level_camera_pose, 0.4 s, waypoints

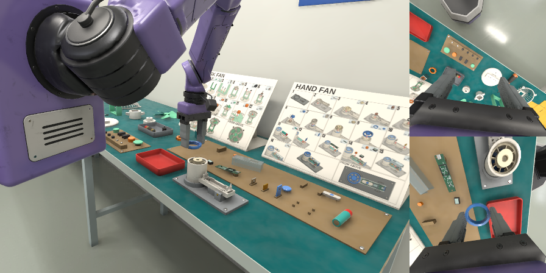R -19 260 747, 0 100 1, -74 1 -68, 53. L -406 13 969, 0 100 0, -91 0 42, 94. Base. Camera 342, 2 31 95, 100 -6 0
R495565437500600501426501432053 L398503492500600500409500542094 B500500500

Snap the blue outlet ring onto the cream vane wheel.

R499559413500600500426500432041
